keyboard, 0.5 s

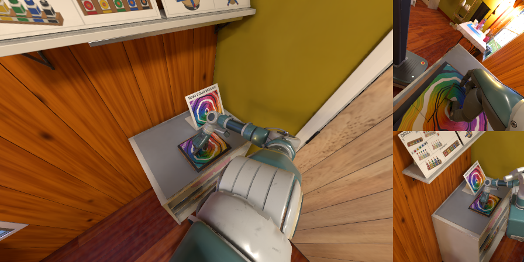R 22 664 410, -4 100 -4, -74 -5 -67, 25, tips 16 20 107, 17 73 108, 6 45 63, -10 42 56, -22 41 51. Base. Head -53 49. Camera 1557, 0 76 65, 100 0 0

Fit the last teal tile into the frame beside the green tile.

> f5 i1 x15 thumb 0 -2 0 index -1 1 0 ring 0 2 0
